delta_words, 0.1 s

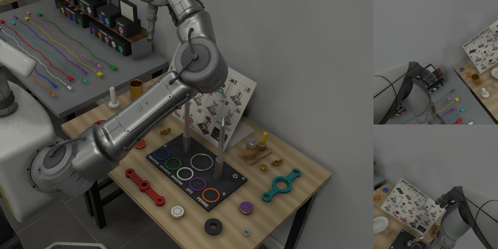R -61 586 1080, 0 100 0, 73 0 69, 104, tips 9 -10 133, 25 112 135, 7 113 135, -11 113 131. L -492 606 1385, 0 100 0, -73 0 -69, 104, tips 9 10 133, 25 -112 135, 7 -113 135, -11 -113 131. Base. Camera 1869, 1 67 74, 100 -2 0

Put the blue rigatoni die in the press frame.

R right 5 down 2 tipaway 0t500500500 L right 4 tipaway 0 B500500500
